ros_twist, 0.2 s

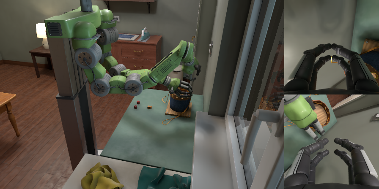R 627 -46 1140, 31 59 -75, 53 55 65, 14, tips 18 -15 147, 18 15 146, -18 15 146, -18 -15 146. L 627 -12 1000, 89 -1 -46, -44 21 -87, 0, tips 19 6 146, 18 -7 146, -18 -8 146, -18 9 147. Base. Camera 441 -1184 1638, -8 87 -49, 100 9 0

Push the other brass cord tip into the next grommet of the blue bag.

right_twist: {linear: {x: -0.070, y: 0.140, z: 0.076}, angular: {x: -0.52, y: 0.48, z: -0.50}}
right_gripper: {position: 0.014}
right_thumb: {thumb_x: 0.000, thumb_y: 0.000, thumb_z: 0.000}
right_index: {index_x: 0.000, index_y: 0.000, index_z: 0.000}
right_middle: {middle_x: 0.000, middle_y: 0.000, middle_z: 0.000}
right_ring: {ring_x: 0.000, ring_y: 0.000, ring_z: 0.000}
left_twist: {linear: {x: -0.084, y: 0.025, z: -0.030}, angular: {x: 0.32, y: -0.55, z: 0.98}}
left_gripper: {position: 0.000}
left_thumb: {thumb_x: 0.000, thumb_y: 0.000, thumb_z: 0.000}
left_index: {index_x: 0.000, index_y: 0.000, index_z: 0.000}
left_middle: {middle_x: 0.000, middle_y: 0.000, middle_z: 0.000}
left_ring: {ring_x: 0.000, ring_y: 0.000, ring_z: 0.000}
cmd_vel: {linear: {x: 0.000, y: 0.000}, angular: {z: 0.00}}
